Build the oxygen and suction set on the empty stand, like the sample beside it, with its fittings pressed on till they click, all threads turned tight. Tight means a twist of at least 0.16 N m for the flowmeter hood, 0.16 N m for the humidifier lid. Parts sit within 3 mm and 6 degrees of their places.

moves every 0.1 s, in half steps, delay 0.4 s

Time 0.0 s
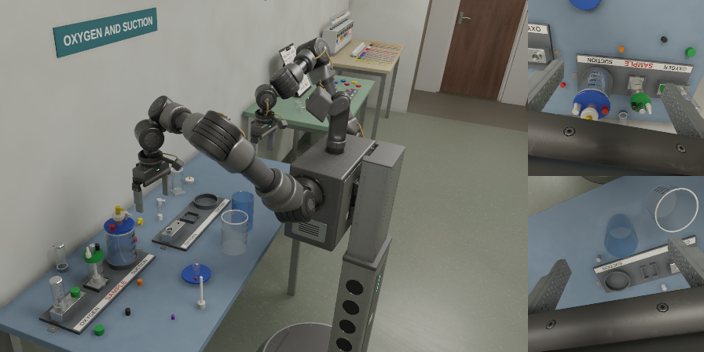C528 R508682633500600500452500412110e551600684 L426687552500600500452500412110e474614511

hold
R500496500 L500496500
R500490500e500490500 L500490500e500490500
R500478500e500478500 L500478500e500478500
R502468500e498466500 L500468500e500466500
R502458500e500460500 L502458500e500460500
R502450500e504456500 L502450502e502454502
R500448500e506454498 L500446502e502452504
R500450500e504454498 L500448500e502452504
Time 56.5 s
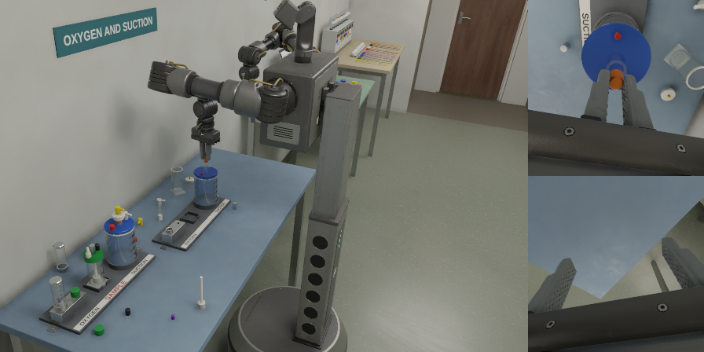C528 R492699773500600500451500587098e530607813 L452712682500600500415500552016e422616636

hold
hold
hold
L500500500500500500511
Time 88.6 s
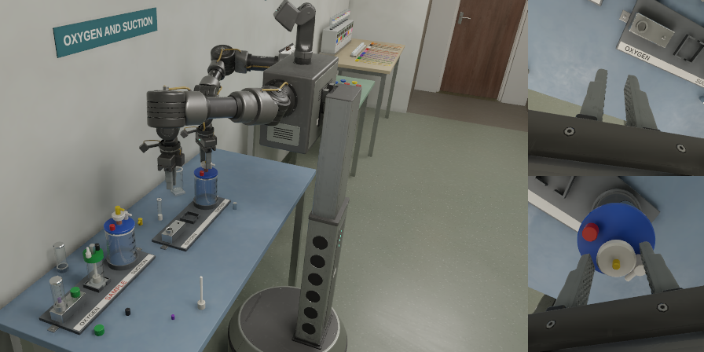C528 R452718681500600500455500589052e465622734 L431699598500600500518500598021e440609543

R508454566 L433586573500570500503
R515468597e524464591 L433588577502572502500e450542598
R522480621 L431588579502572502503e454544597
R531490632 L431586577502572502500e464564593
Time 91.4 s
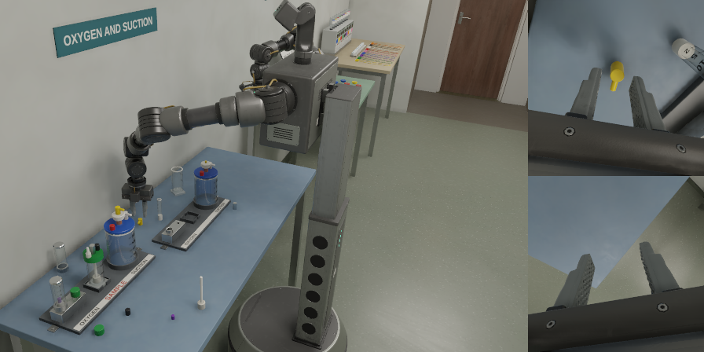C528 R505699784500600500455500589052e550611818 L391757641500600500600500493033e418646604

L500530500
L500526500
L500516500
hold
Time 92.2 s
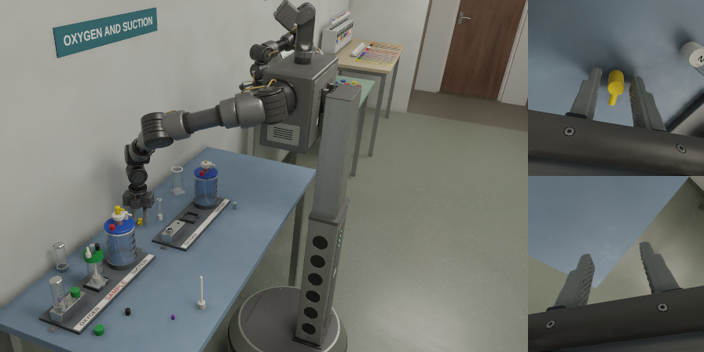C528 R505699784500600500455500589052e550611818 L391764641500600500600500491033e420651607

hold
hold
hold
L502484500
L504464502500498500500
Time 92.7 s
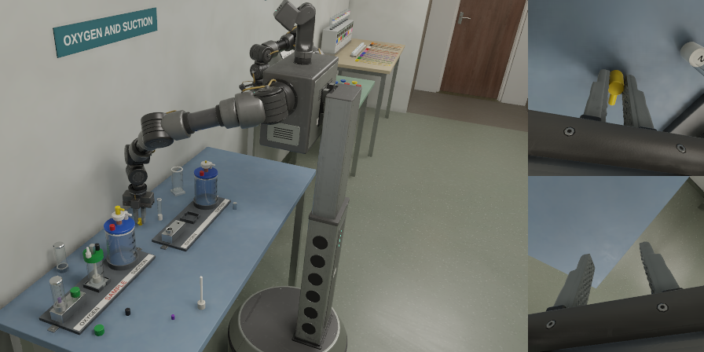C528 R505699784500600500455500589052e550611818 L391764641500600500600500491016e420651607

L508430505500494500500
L517402511500490500500
L529382520500482498500
L546378529500472498500
L567392544498460498500
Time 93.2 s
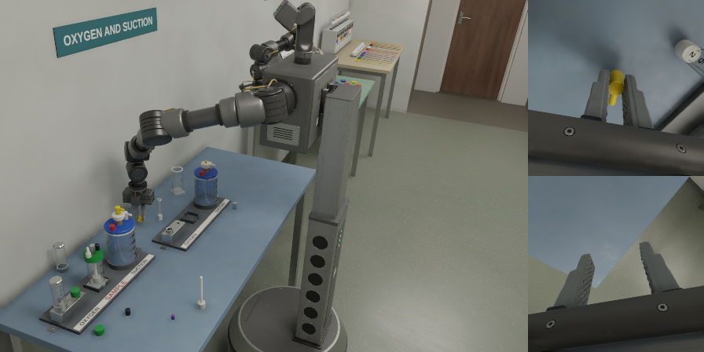C528 R505699784500600500455500589052e550611818 L392760641500600500600500492016e419649605

L584408554498450498500
L597422566498442498500
L603428569500440498500e497470544
L605432569500438500500e498458558
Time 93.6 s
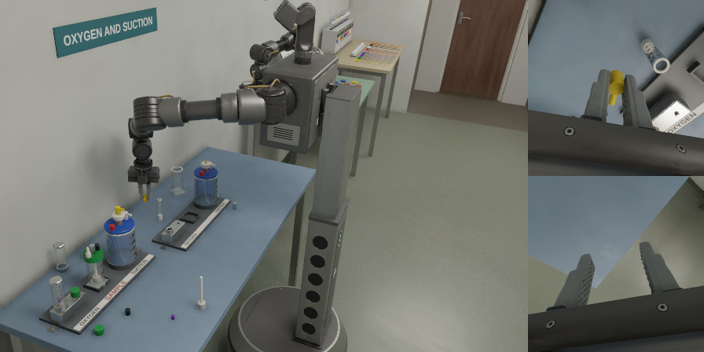C528 R505699784500600500455500589052e550611818 L398736646500600501600500507016e417634598

L605434567500438498500e505448574
L605434569500438498500e510432586
L601434567500440498500e518434593
L592440560500444498500e524436589
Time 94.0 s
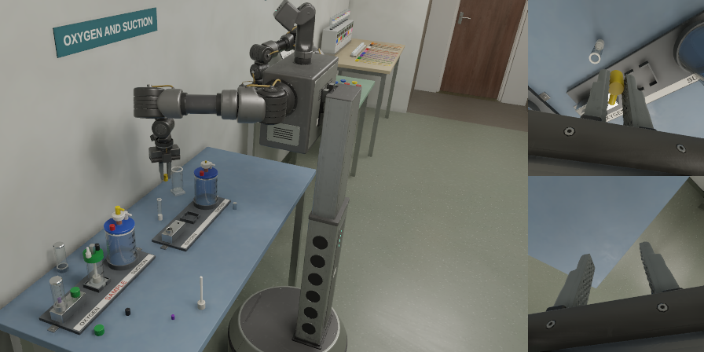C528 R505699784500600500455500589052e550611818 L418720659500600500589500545016e416627602

L584452552500450498500e527442580
L565472542500462498500
L550490533500470498500
L532504522500480500500
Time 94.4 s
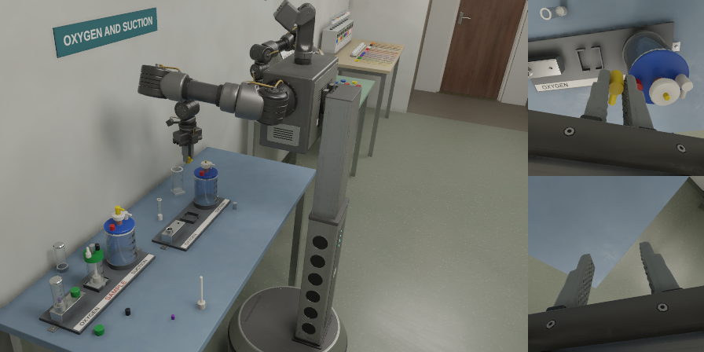C528 R505699784500600500455500589052e550611818 L438707672499600500563500578016e418614619

L519514511500488500500
hold
L502504500
hold
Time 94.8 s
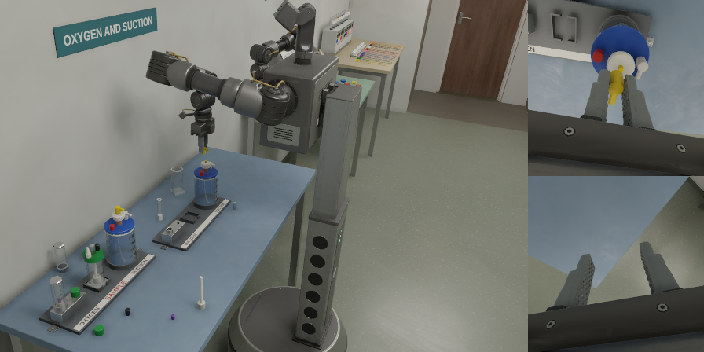C528 R505699784500600500455500589052e550611818 L450702681500600500541500591016e422607632

hold
L500510498
L500520498500498500500
L500532498
L500536500
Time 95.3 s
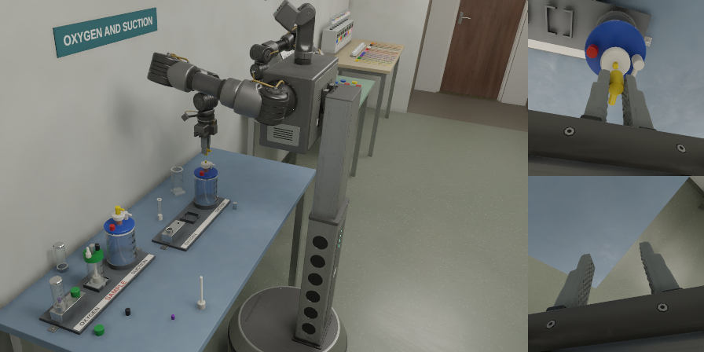C528 R505699784500600500455500589052e550611818 L452704682500600500538500593016e423608635

L502532500
L500524500
L500522500
L500524498
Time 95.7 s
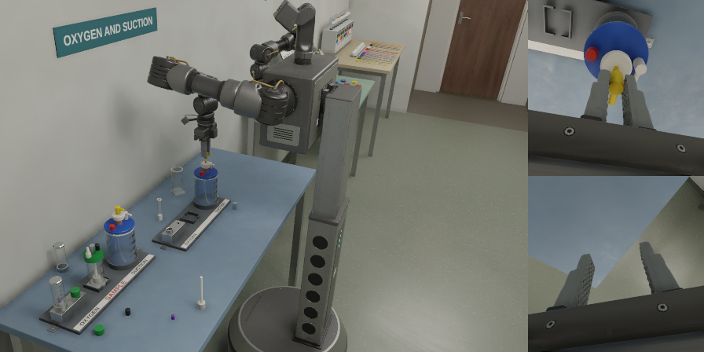C528 R505699784500600500455500589052e550611818 L452708681500600500537500593016e422612636

L500528498
L500534498
L500536498
hold
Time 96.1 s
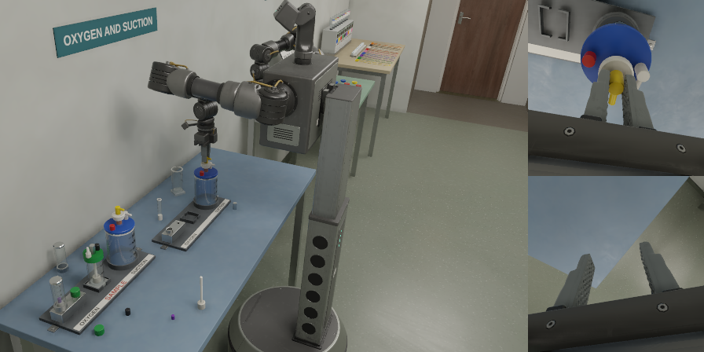C528 R505698784500600500455500589052e550611818 L452713681500600500537500593016e422616636

hold
hold
L500516498
L500506498
